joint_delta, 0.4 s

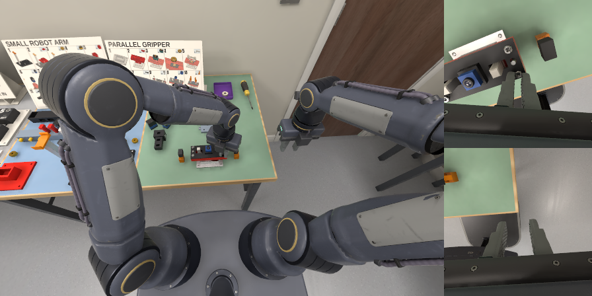R joints 14 1 18 120 -23 62 15, 337 -249 172, 0 0 -100, 0 -100 0, 32. L joints -41 42 -4 103 -17 49 25, 381 -37 79, 0 0 -100, -43 -90 0, 9. Torso joints 431. Base. Head -4 58. Camera 40 -6 670, 53 -4 -85, -7 -100 0

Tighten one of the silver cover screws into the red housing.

L571501588496426520195497 B500500500
